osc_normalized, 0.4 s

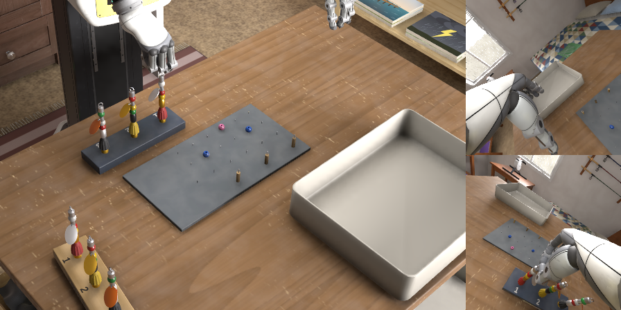R 521 -152 170, 1 7 -100, 99 14 2, 0, tips 19 43 121, 21 56 122, 7 47 71, -11 45 63. L 678 135 323, 0 0 -100, -100 0 0, 104, tips 9 10 133, 25 -112 135, 6 -113 135, -11 -113 131. Camera 1686 -809 1203, -58 43 -69, 56 83 5

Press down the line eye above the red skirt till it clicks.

[-0.003, -0.001, -0.060, 0.000, 0.000, 0.000, 1.00, -0.016, -0.068, 0.030, -0.013, 0.072, 0.045, -0.006, 0.001, 0.055, 0.000, -0.011, 0.050, 0.000, -0.001, 0.000, 0.000, 0.000, 0.000, -1.00, 0.000, 0.000, 0.000, 0.000, 0.000, 0.000, 0.000, 0.000, 0.000, 0.000, 0.000, 0.000]
